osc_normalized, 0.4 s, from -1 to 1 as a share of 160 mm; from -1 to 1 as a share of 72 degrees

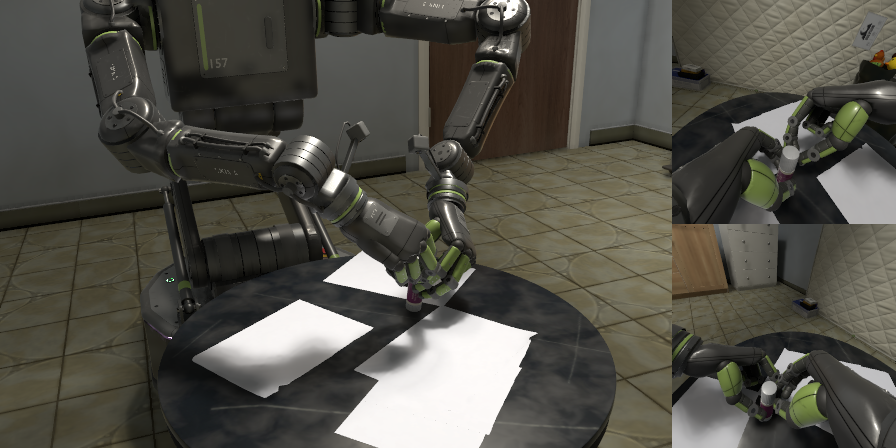R 549 133 482, -34 37 -86, 79 62 -5, 6, tips 15 37 124, 24 60 126, 7 57 125, -10 41 65, -21 40 58. L 531 146 449, 15 -72 -67, -96 -28 9, 15, tips 14 -31 124, 23 -59 125, 6 -62 125, -10 -43 56, -22 -42 51. Camera 1306 -210 869, -89 28 -35, 31 95 -5

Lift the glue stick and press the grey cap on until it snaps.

[-0.028, 0.009, 0.296, -0.122, -0.120, 0.006, 0.12, -0.001, -0.124, 0.003, 0.001, 0.108, -0.001, 0.000, 0.124, 0.001, 0.000, -0.003, 0.007, 0.004, 0.000, 0.007, -0.002, -0.003, -0.001, 0.000, 0.000, 0.000, 0.99, -0.012, -0.023, -0.017, -0.003, 0.029, -0.015, -0.001, 0.019, -0.011, 0.000, 0.000, 0.000, 0.000, 0.000, 0.000]
